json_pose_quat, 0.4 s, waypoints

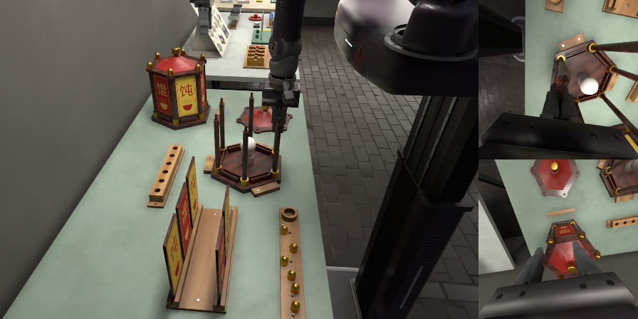R 497 -437 319, 1 0 -100, 3 100 0, 55. L 258 -94 155, 0 1 -100, 100 -6 0, 9. Base. Camera 324 734 646, 4 -80 -59, -100 -6 1
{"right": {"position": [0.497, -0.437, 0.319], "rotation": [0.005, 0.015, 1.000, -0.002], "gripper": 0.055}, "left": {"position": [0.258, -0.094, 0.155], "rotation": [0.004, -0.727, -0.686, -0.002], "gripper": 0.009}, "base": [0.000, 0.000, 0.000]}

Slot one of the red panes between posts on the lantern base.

{"right": {"position": [0.497, -0.436, 0.319]}, "left": {"position": [0.258, -0.094, 0.150], "rotation": [0.003, -0.720, -0.694, -0.002], "gripper": 0.006}}
